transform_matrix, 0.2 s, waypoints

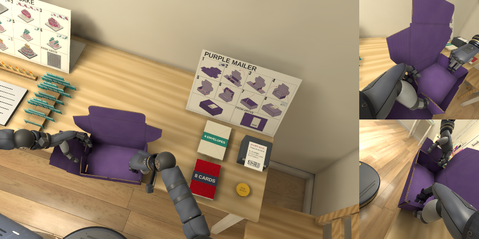R 462 -114 40, 3 -4 -100, 5 100 -4, 14, tips 13 30 125, 23 60 125, 6 58 125, -10 43 55, -22 41 53. L 446 121 89, -19 -66 -72, -97 22 6, 65, tips 15 -8 125, 21 -86 126, 7 -90 125, -14 -85 121, -28 -89 109. Base. Camera 130 -278 1265, 44 6 -89, 31 -95 9
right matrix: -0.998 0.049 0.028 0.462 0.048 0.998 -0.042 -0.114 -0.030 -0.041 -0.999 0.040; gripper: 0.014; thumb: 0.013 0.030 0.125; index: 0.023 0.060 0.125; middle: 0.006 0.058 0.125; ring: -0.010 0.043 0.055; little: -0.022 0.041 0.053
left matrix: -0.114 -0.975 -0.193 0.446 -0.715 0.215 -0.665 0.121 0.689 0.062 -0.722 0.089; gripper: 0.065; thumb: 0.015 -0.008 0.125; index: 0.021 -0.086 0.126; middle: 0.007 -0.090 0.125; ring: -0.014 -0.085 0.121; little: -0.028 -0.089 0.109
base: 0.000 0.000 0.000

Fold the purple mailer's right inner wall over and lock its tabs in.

right matrix: -0.998 0.049 0.029 0.464 0.047 0.998 -0.043 -0.115 -0.031 -0.041 -0.999 0.039; gripper: 0.000; thumb: 0.016 0.039 0.123; index: 0.024 0.059 0.124; middle: 0.006 0.057 0.124; ring: -0.010 0.042 0.058; little: -0.021 0.041 0.052
left matrix: -0.118 -0.972 -0.202 0.447 -0.710 0.224 -0.667 0.120 0.694 0.065 -0.717 0.087; gripper: 0.061; middle: 0.003 -0.081 0.124; ring: -0.011 -0.089 0.122; little: -0.028 -0.088 0.110
